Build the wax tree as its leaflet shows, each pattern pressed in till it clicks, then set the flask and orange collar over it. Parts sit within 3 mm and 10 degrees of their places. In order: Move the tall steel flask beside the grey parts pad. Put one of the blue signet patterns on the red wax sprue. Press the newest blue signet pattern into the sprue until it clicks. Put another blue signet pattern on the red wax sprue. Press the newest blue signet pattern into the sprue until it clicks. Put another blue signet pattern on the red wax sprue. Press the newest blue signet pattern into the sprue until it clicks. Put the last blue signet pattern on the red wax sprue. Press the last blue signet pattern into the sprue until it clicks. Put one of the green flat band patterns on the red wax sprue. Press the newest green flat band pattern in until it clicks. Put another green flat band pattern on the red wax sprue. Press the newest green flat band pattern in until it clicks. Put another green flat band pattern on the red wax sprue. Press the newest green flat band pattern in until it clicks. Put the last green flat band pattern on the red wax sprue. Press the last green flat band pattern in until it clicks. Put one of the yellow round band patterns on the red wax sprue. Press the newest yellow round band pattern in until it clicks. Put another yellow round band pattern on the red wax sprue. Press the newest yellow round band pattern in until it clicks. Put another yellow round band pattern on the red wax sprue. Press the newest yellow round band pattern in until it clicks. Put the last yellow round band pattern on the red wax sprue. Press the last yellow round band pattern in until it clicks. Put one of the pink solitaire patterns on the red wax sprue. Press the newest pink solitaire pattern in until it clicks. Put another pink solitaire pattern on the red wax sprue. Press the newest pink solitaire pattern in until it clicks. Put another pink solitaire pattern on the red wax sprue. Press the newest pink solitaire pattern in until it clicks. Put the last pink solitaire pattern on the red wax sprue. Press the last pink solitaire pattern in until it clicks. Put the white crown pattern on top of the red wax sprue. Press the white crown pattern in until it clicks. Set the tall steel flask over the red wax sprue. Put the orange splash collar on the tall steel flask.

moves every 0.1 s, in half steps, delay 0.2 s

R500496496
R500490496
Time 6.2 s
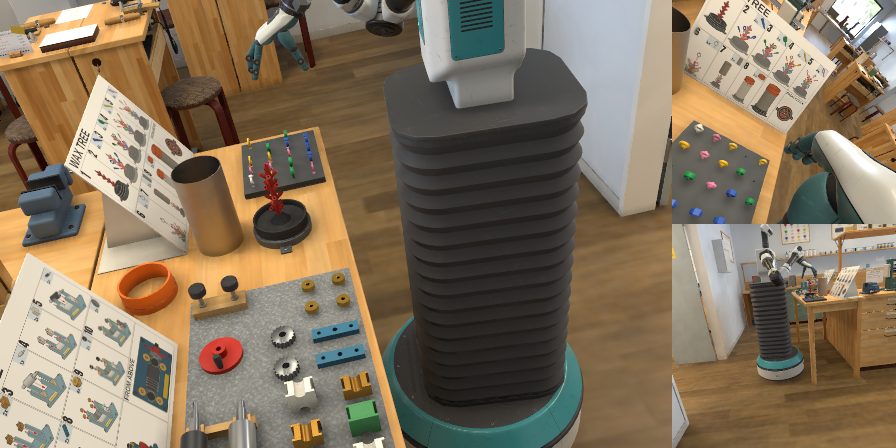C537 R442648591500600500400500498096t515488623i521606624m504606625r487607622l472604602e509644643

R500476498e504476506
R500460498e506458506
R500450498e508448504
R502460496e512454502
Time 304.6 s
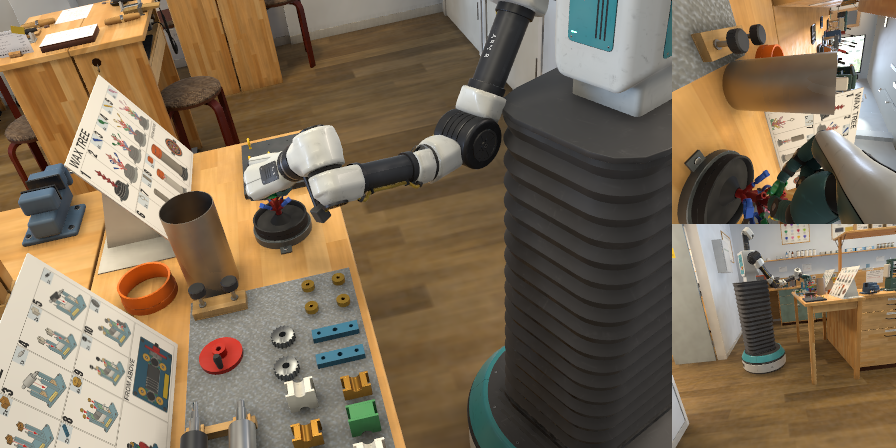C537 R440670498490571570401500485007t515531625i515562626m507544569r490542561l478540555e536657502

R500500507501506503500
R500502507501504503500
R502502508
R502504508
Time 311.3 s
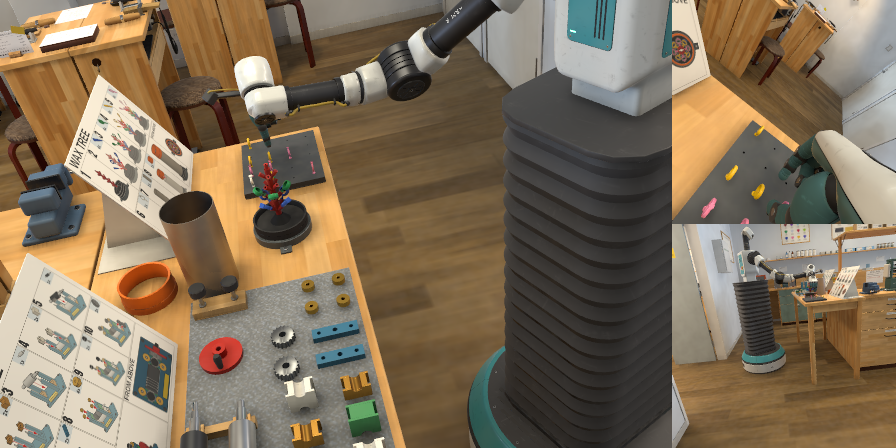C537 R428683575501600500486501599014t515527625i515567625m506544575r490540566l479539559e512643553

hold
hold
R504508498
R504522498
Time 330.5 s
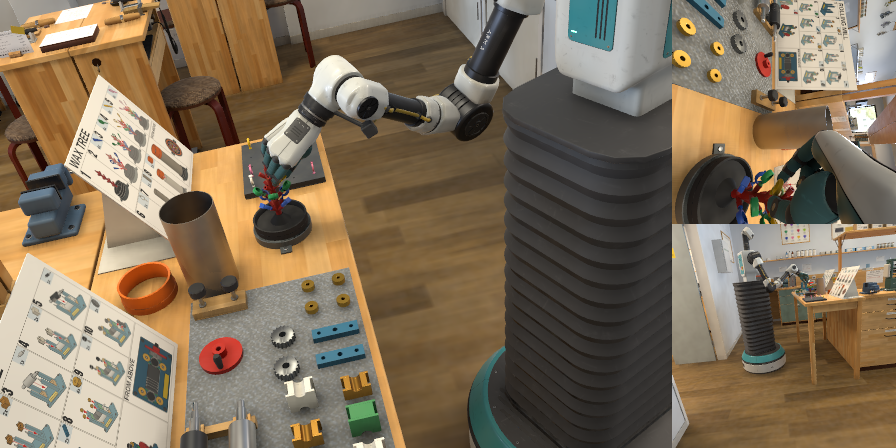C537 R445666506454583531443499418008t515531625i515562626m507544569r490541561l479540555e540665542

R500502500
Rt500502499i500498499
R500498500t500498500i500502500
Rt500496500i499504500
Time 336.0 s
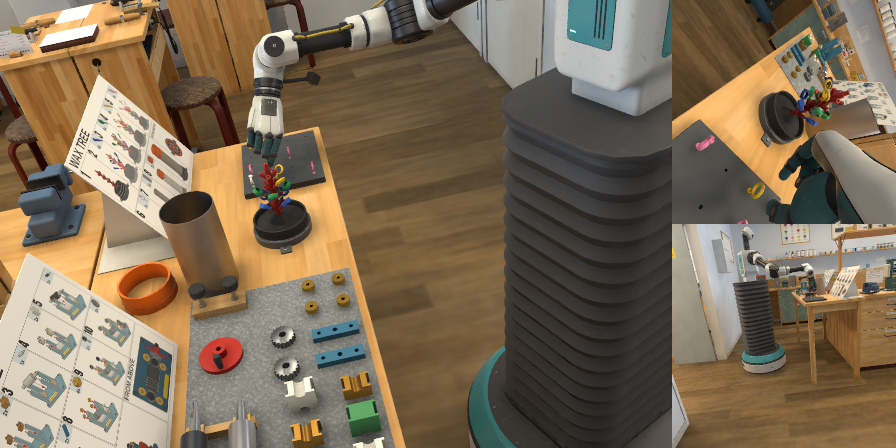C537 R431684552466594495514500401013t515527625i515567625m507543574r490540566l479539560e520628585

hold
hold
R503510499
R501522498
R502526497
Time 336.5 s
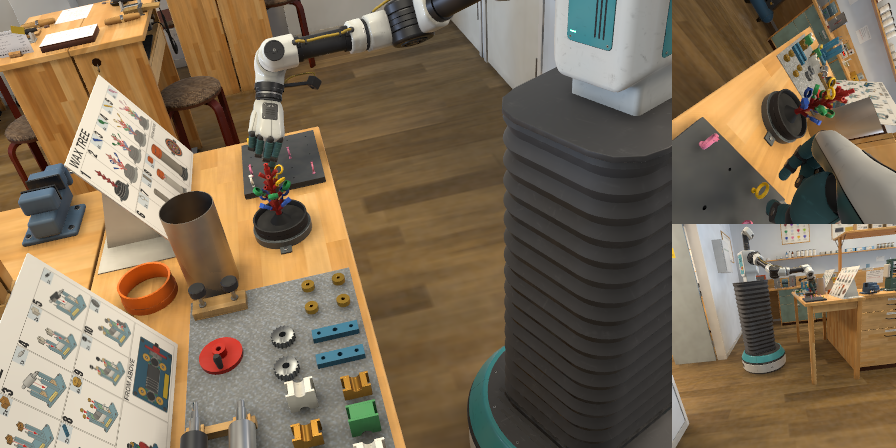C537 R431685552466594495514500401013t515527625i515567625m507543574r490540566l479539560e520629584

R502522497t500502500
R503516499502500501500t500506499i501496499m500500499r500500499l500500499
R503510499t500501500i500501500m500501500r499500500l500501500
Rt500506498i500495499m500500499r500500499l500500499
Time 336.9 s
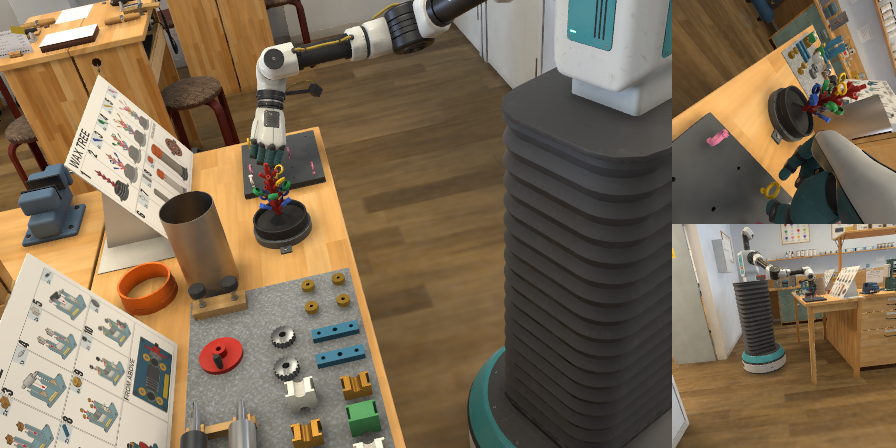C537 R431691552466594495514500401013t515527625i515567625m507543574r490540566l479539560e519632581

Rt501510497i501491498m500500497r500500497l500500497
Rt501512497i502488497
Rt501509498i502490498m500500497r500500497l501501497
Rt500508498i501492498m500500497r500500497l501501498
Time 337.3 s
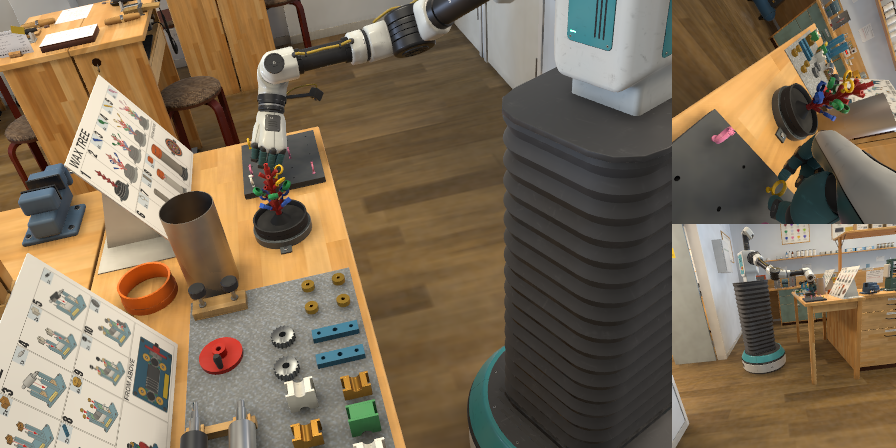C537 R431693552466594495514500401007t515532623i515564625m507543573r490540565l479539558e519633580

Rt500505499i500495499m500500497l501501498
Rt501504499i500497499m500500497r500500497l500500498
Rt501503499i500497499m500500497r500501497l500500498
Ri500497499r500501498l500501498
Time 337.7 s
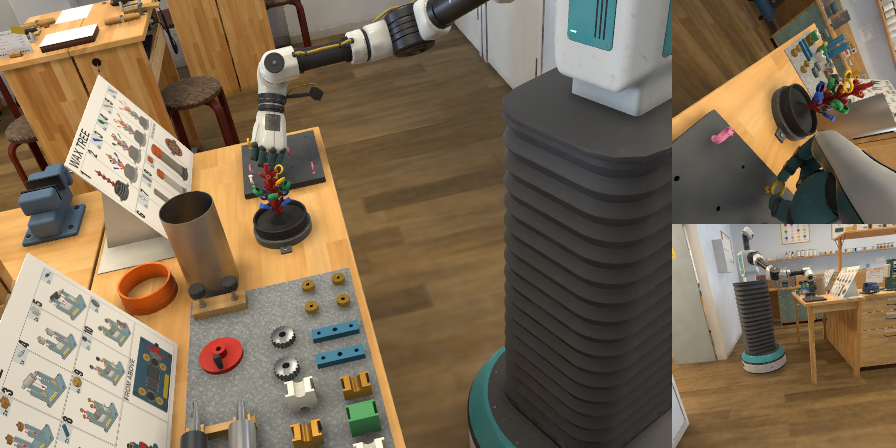C537 R431692552466594495514500401006t515532624i516563625m507544568r490540561l479540555e519632580

R503498499t501503499i500498499m500501499r500502499l500501500
hold
R503496499t501502500m500500501r500501501
R501494498l500499501
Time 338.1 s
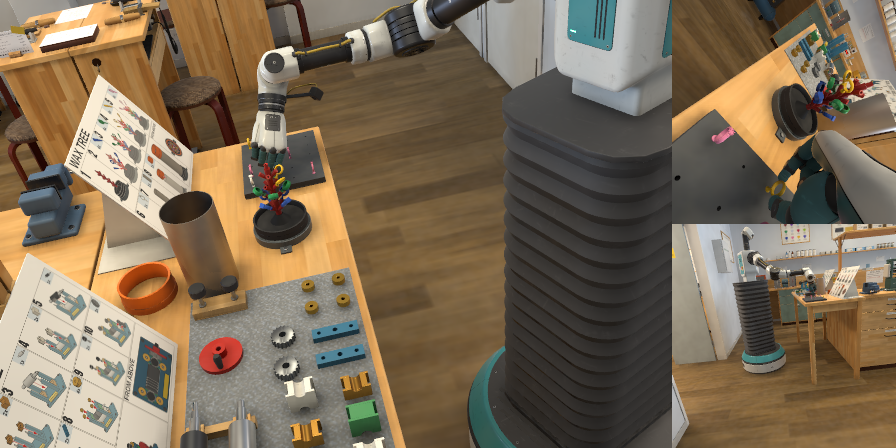C537 R431692552466594495514500401007t515531624i515564625m507544566r490541558l479541553e519632580

R501486498i500498500
R502478497m500500501r500500501
R503464495499502497500
R502452492499504495500i500497500
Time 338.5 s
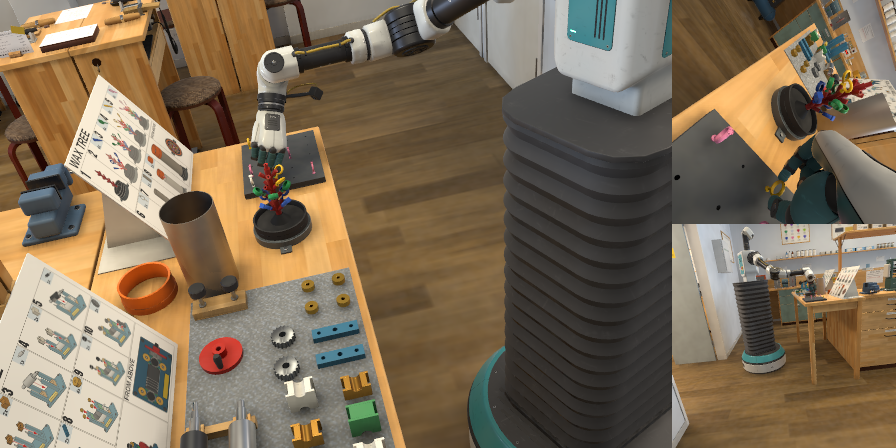C537 R431692552466594495514500401008t515531624i515564624m507544566r490542559l478540554e519632581

R500448481496514488500
R495454462490526473500t500503499l501500501
R491458445488536462500i501496499
R488460434485542456500m499500501
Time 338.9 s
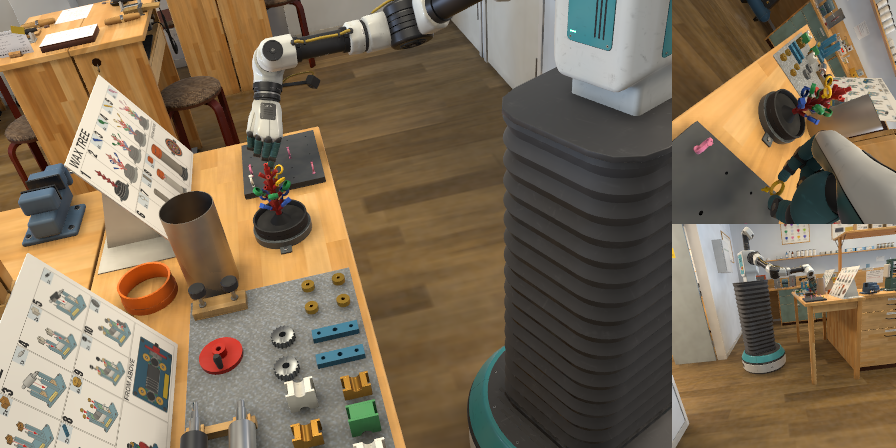C537 R431684551470595495510498401007t516532624i515564625m507544567r490542560l478540554e519629583

R489458433486544454500
R490454431488544453500i500497499
R490450431490542454500
R490446431490542454500
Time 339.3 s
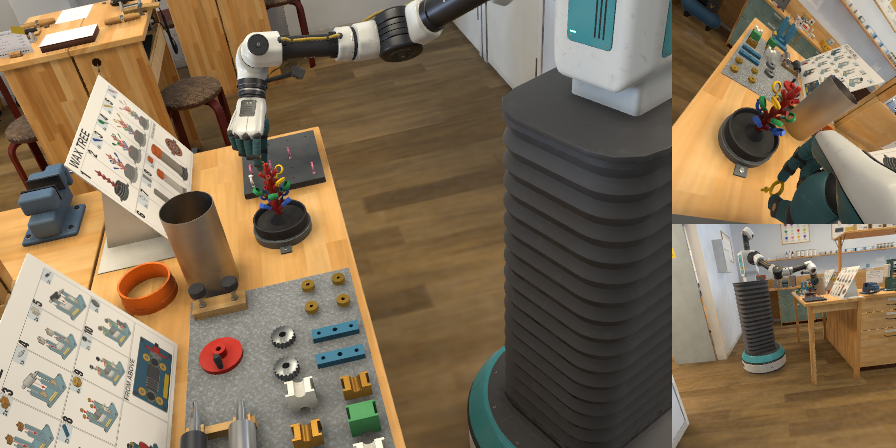C537 R429676538498599490480490403007t515532624i516563625m506544568r490542560l479540555e512631572

R492450437493538458500
R496456444496532465500
R501472459496522476500
R508492475498512487500
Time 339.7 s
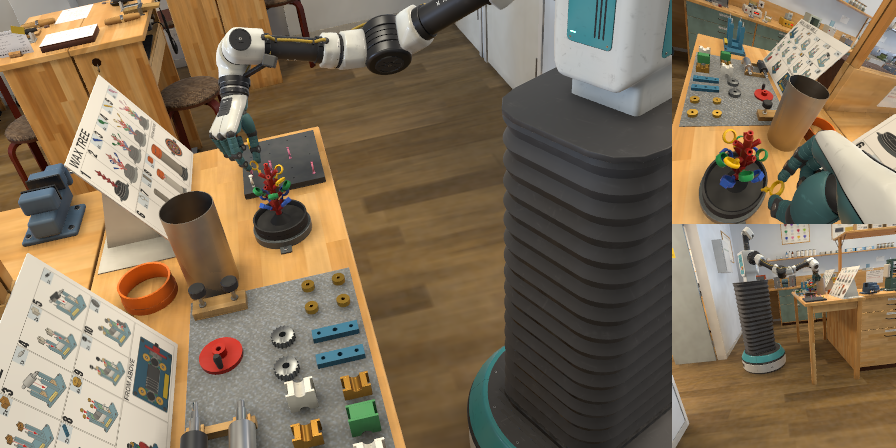C537 R428666524525595480450495414007t515532624i515563625m506544568r490542560l479540555e505630560

R510502487
hold
hold
hold
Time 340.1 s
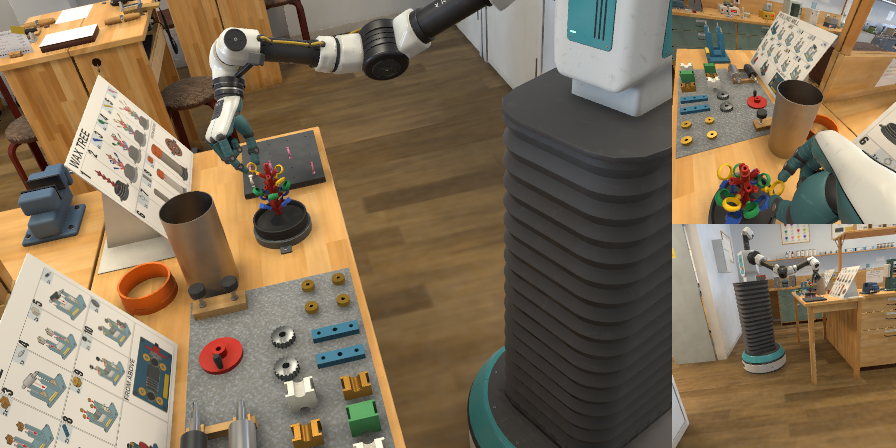C537 R429664518534591475441501420007t515532624i515563625m506544568r490542560l479540555e504631556

R504498500495504504500
R507500500490506508500
R512502500
R511502497
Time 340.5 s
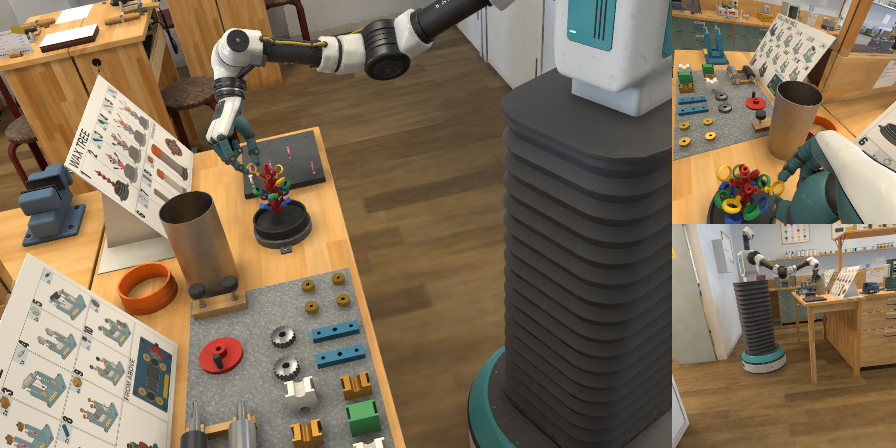C537 R429664517531591472439496421007t515532624i515563625m506544568r490542560l479540555e506632559

R510502495
R509504493
R508504495
R507502497
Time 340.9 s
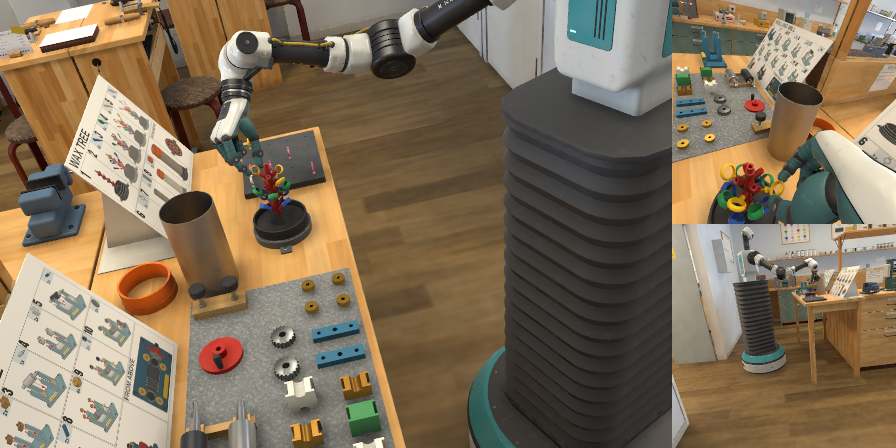C537 R430665517530591471439495421007t515532624i515563625m506544568r490542560l479540555e507633561

R507498497
hold
hold
hold
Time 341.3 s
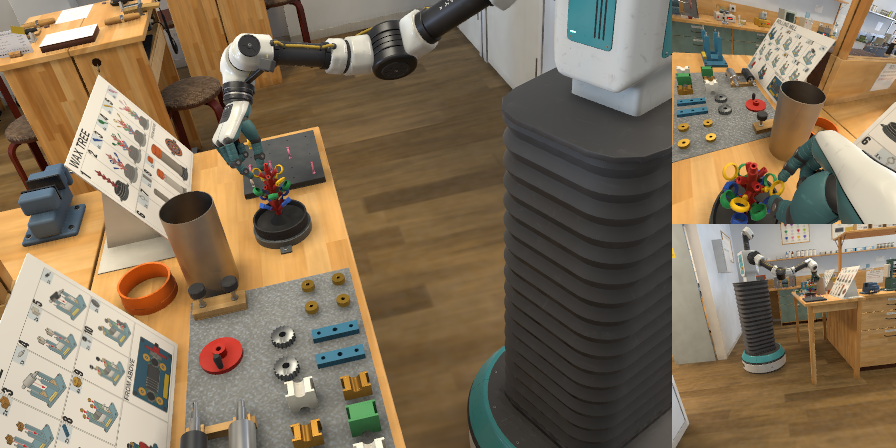C537 R431666516530591471439495421007t515532624i515563625m506544568r490542560l479540555e508634561

R505498499t500507499i501493498
R507500497m500500499r500500499l500500499
Rt500502500i500498500r500500499
Rt500498499i500502500m500500501r500500501l500500501
Rt500496499i500503500m500500501r500500501l500500501
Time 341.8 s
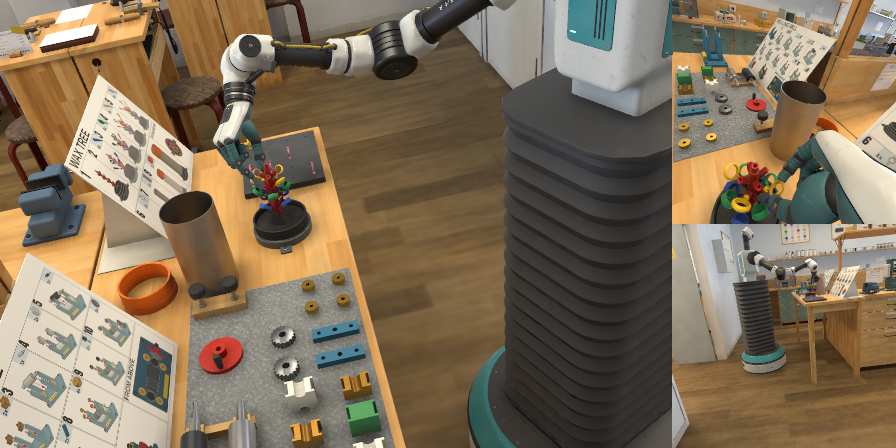C537 R431667516530591471439495421006t515532624i515563625m506544568r490542560l479540555e508634562

Rt500497500
hold
R502496501t500498501i499501501m500500502r500500502l500500502
R495488504504498498500t500498500i499502500l501499503
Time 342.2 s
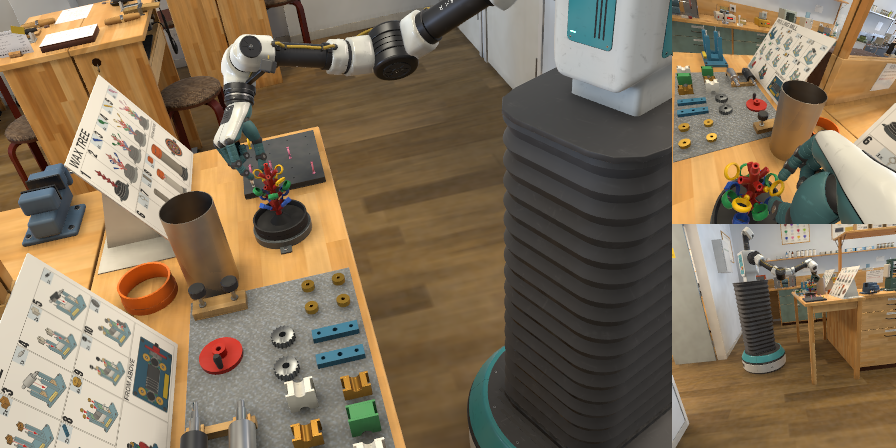C537 R431667516530591471439495421011t515529624i516566625m506544568r490542561l479540555e508634561

R490482505505496496500t500505500i500496500m500500506r500498505l500499504
R488480504505496496500t500505500i500495500
R491484504505498496500
Rt500503500i500495500
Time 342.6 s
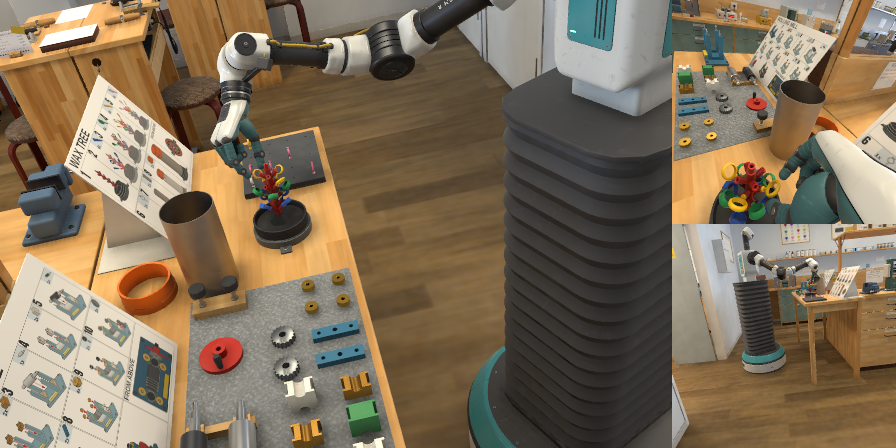C537 R430665517532591473440497420012t515528624i515567625m506543571r491541563l479539558e506633559

Rt500503500i501495500
Rt500503500i501494500
R505498499t500504500i501495500
Rt500504500i501495500
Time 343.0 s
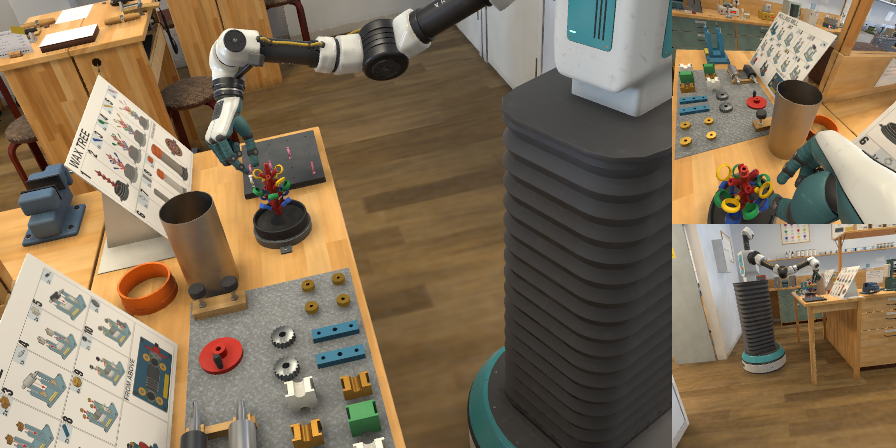C537 R428664518534591475440500420003t515534624i516560626m506544574r491540566l478539559e504631556

R507498497t500504500i501495500
R507500497t500504500i500495499
R509502496t500504500
R512506496t500504500i500498500
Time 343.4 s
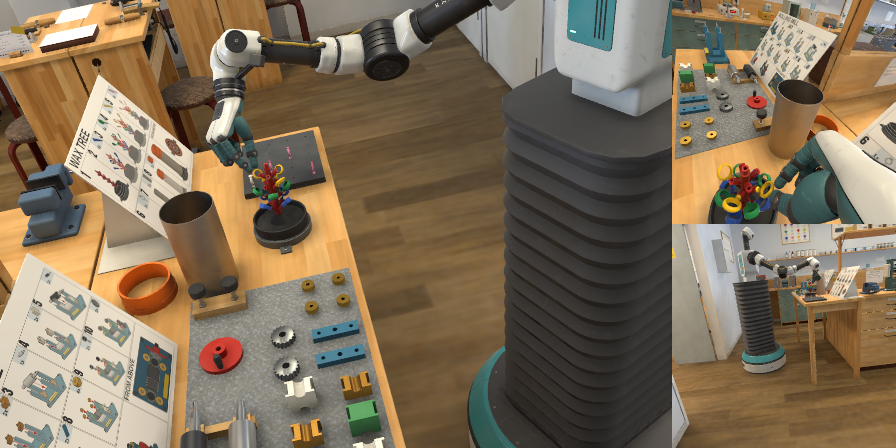C537 R429664517534591475440500420000t515538624i517554626m506544574r491540566l478539559e504631556

R513508494t500504499i501495499m500500499
R514510492t501507497i502490497m500500497r500500498l501500498
R515512490t501510496i502487495r500500497
R515512490t502510496m500500497l501501497
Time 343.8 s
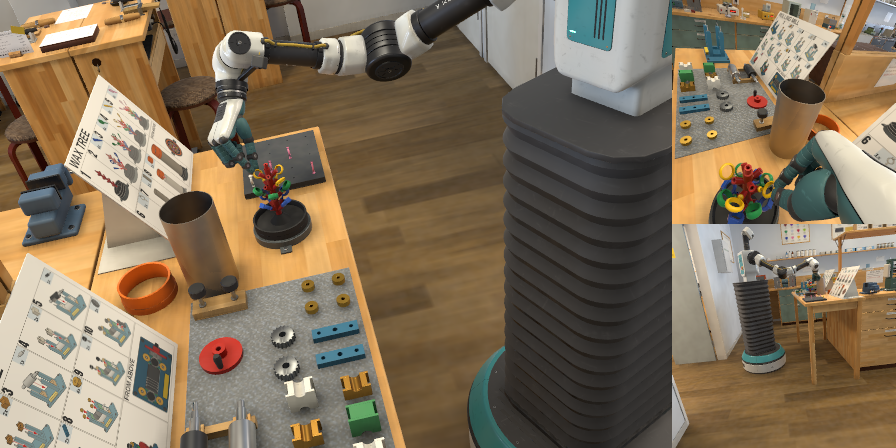C537 R429665517533591475440500420000t515541625i516552626m506544574r491540566l478539559e505632557

Rm500500497r500500497
Rm500500497r500500497l500500498
Rm500500497l500500498
Rm500500497r500500497l500500498
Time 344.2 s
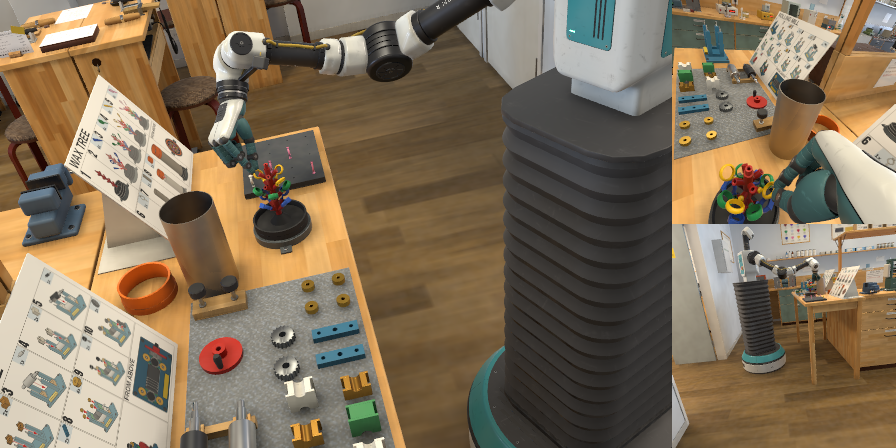C537 R429665517533591475440499420000t514541624i517551626m506544570r491540562l479540556e505633557

R511506497t503520492i504479490m500500497l500501498
R502496504t505532483i507467480r499501498l500501498
R495484509t504528485i506470483r499501500l500500499
R489472510t503512494i503488493m500500503r500500502l500500502
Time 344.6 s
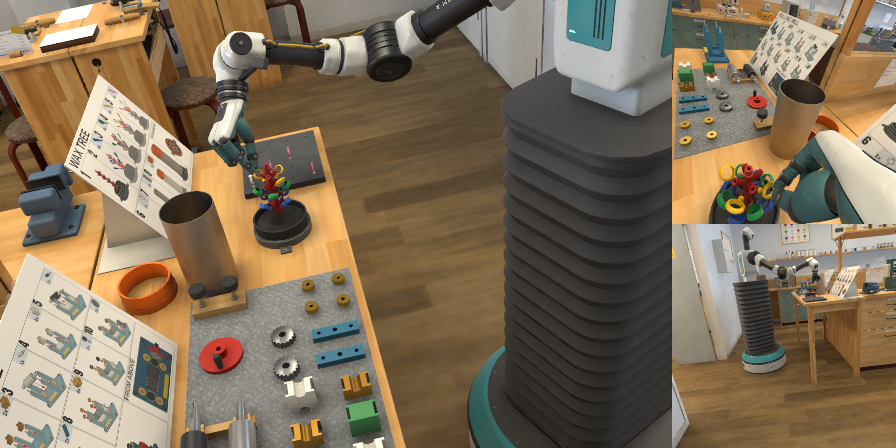C537 R429665517533591475440500420000t514541624i517551626m506544566r491540559l479540554e505633557

R489470522503508495500t506486503i498515502m500500506r500501505l500500504
R494480541509520485500t505475506i497526506m500500505r500500505l500499503
R500494558517534475500i496527506m500500506l500500502
R503502572523546470500r500500502l500500502
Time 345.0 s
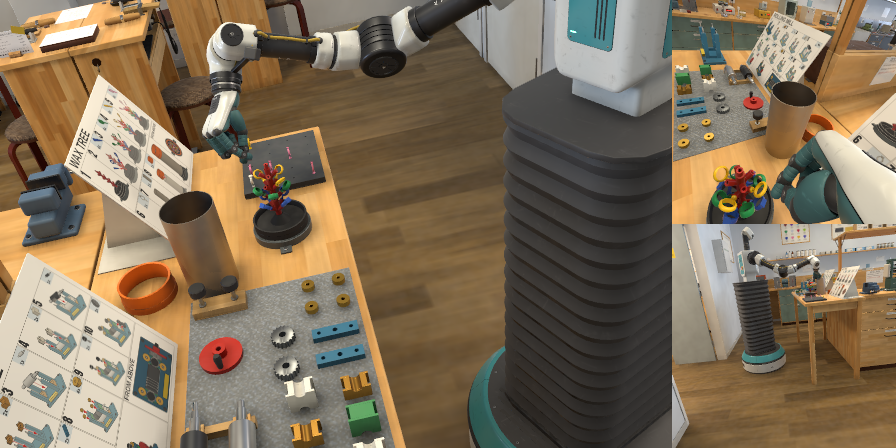C537 R427661520535590475437503422000t509549619i519542619m506544570r490541562l478540556e503629556

R508508580524554468500t502494501m500500502r500500502l500500502
R509512582526558469500m500500501
R510514583526560472500
R510514583525560473500l501499501
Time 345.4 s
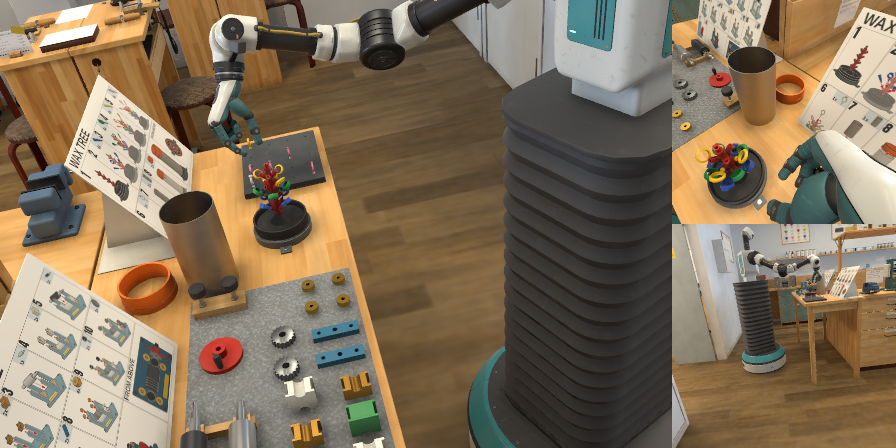C537 R428662536546585474419529449013t514527625i516567625m506544574r490540565l478540558e503627560

R512514584525562478500
R514516585527562482500
R516516586528562484500
R517514585527564486500
